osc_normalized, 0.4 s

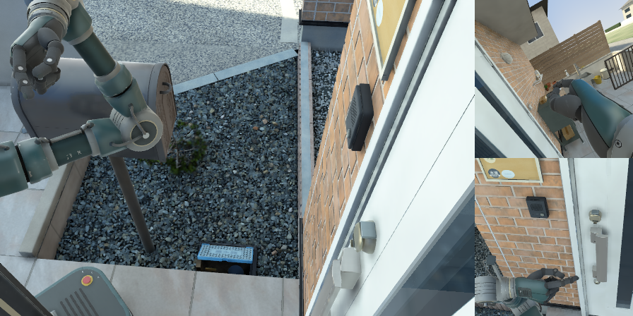R 262 -338 1609, 8 -95 -30, -95 -16 25, 0, tips 33 80 95, 29 110 121, 5 39 68, -10 38 60, -22 37 57. Camera 142 -874 2059, 40 47 -79, 76 -65 0

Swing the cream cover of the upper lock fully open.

[0.105, -0.090, -0.097, 0.006, -0.031, 0.085, 1.00, 0.001, -0.008, 0.003, 0.000, 0.000, 0.000, 0.000, 0.005, -0.014, 0.000, 0.000, 0.000, 0.002, 0.004, -0.006]
